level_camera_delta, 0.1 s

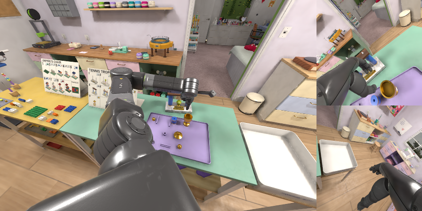R 504 231 -87, 0 100 0, 91 0 41, 96, tips 15 -12 123, 21 106 124, 4 106 125, -13 107 122, -28 104 102. L 178 464 504, 0 100 2, -27 1 -96, 41, tips 15 -19 124, 24 -75 125, 6 -75 125, -10 -40 66, -21 -39 60. Base. Head 66 42. Camera 612, -1 68 73, 100 1 0

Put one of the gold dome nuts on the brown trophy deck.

R500500500t500500500 L443518501499497500501t500500500i500500500m500500500r501500500l500500500 B500500500
